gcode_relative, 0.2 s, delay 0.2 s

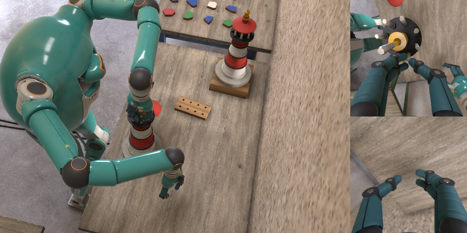R 530 -307 133, 0 0 -100, 37 93 0, 30, tips 0 -24 145, 12 23 146, -12 23 147. L 373 -142 307, -5 7 -100, 96 -26 -6, 0, tips 0 8 146, 12 -10 147, -12 -7 146. Base. Camera 633 -941 1504, -10 57 -82, 97 23 4

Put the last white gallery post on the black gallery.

T1 G91 G1 X0.0 Y0.0 Z0.0 A0.0 B0.0 C0.0 S29.3
T2 G91 G1 X0.1 Y0.0 Z9.5 A0.0 B0.0 C0.0 S8.7
T2 M100 (thumb) 0.0 3.7 0.2
T2 M100 (index) 0.0 -3.9 0.3
T2 M100 (middle) 0.0 -3.0 0.0
